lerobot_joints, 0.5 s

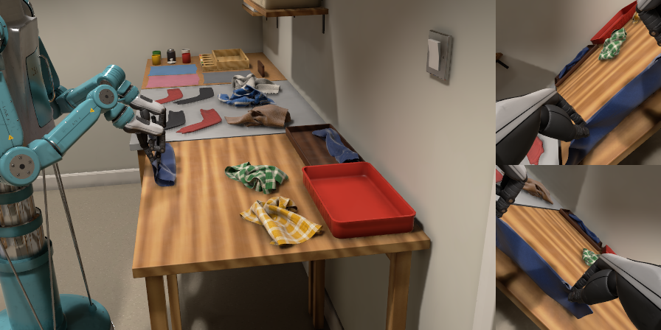R joints 9 13 -33 122 -12 -84 36, 424 -117 63, 9 0 -100, 100 -2 9, 0, tips 14 40 126, 16 53 126, 7 45 63. L joints 13 12 -35 118 -9 -82 34, 440 97 62, 9 0 -100, -99 6 -9, 0, tips 16 -39 126, 18 -52 126, 6 -45 63. Torso joints 342. Base. Camera 414 -1583 603, 17 92 -37, 98 -19 -3
{"right_j1.pos": 9.5, "right_j2.pos": 12.9, "right_j3.pos": -33.3, "right_j4.pos": 121.8, "right_j5.pos": -11.6, "right_j6.pos": -83.6, "right_j7.pos": 36.1, "right_grip.pos": 0, "right_thumb_x.pos": 14.4, "right_thumb_y.pos": 40.1, "right_thumb_z.pos": 125.8, "right_index_x.pos": 16.2, "right_index_y.pos": 53.3, "right_index_z.pos": 126.1, "right_middle_x.pos": 6.5, "right_middle_y.pos": 45.1, "right_middle_z.pos": 62.7, "left_j1.pos": 13.4, "left_j2.pos": 12.4, "left_j3.pos": -35.3, "left_j4.pos": 117.9, "left_j5.pos": -8.8, "left_j6.pos": -81.6, "left_j7.pos": 34.2, "left_grip.pos": 0, "left_thumb_x.pos": 15.7, "left_thumb_y.pos": -39.1, "left_thumb_z.pos": 125.7, "left_index_x.pos": 18.3, "left_index_y.pos": -52.4, "left_index_z.pos": 126.0, "left_middle_x.pos": 6.2, "left_middle_y.pos": -44.8, "left_middle_z.pos": 62.7, "t1.pos": 342.2, "forward.pos": 0.0, "left.pos": 0.0, "turn_left.pos": 0.0}

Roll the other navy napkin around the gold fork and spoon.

{"right_j1.pos": 17.7, "right_j2.pos": 11.9, "right_j3.pos": -31.8, "right_j4.pos": 115.4, "right_j5.pos": -2.0, "right_j6.pos": -91.7, "right_j7.pos": 34.4, "right_grip.pos": 0, "right_thumb_x.pos": 16.3, "right_thumb_y.pos": 56.2, "right_thumb_z.pos": 120.8, "right_index_x.pos": 18.4, "right_index_y.pos": 37.8, "right_index_z.pos": 120.5, "right_middle_x.pos": 6.5, "right_middle_y.pos": 44.4, "right_middle_z.pos": 63.3, "left_j1.pos": 22.7, "left_j2.pos": 12.7, "left_j3.pos": -36.0, "left_j4.pos": 110.9, "left_j5.pos": 1.8, "left_j6.pos": -89.5, "left_j7.pos": 34.7, "left_grip.pos": 0, "left_thumb_x.pos": 15.8, "left_thumb_y.pos": -53.7, "left_thumb_z.pos": 120.9, "left_index_x.pos": 18.8, "left_index_y.pos": -39.5, "left_index_z.pos": 121.3, "left_middle_x.pos": 6.2, "left_middle_y.pos": -44.8, "left_middle_z.pos": 63.0, "t1.pos": 341.9, "forward.pos": -0.1, "left.pos": 0.0, "turn_left.pos": 0.0}
